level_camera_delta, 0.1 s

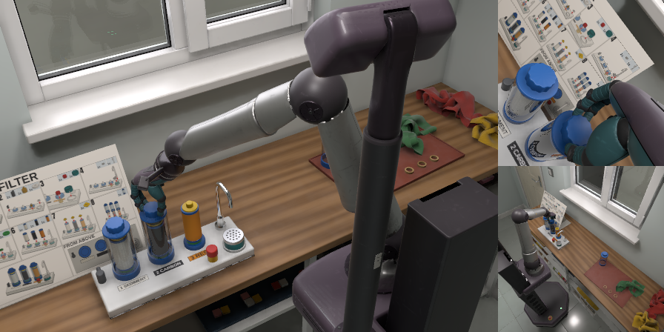R -271 864 972, 0 100 -2, -84 1 54, 34, tips 15 21 124, 24 70 125, 6 71 125, -10 41 57, -22 40 52. Base. Camera 1868, -2 61 79, 100 4 0

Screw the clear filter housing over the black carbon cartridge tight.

R500501501501547499485t502515496i499493499m499493497r500501499l500500500 B500500500
